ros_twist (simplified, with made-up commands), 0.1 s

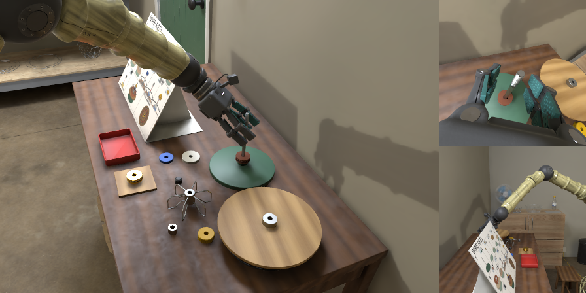R 1018 -313 136, 39 -66 -65, -86 -51 0, 58. Camera 360 -819 697, 59 54 -60, 70 -72 4

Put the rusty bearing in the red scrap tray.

twist: {linear: {x: -0.002, y: 0.002, z: -0.155}, angular: {x: 0.00, y: 0.00, z: 0.00}}
gripper: {position: 0.058}
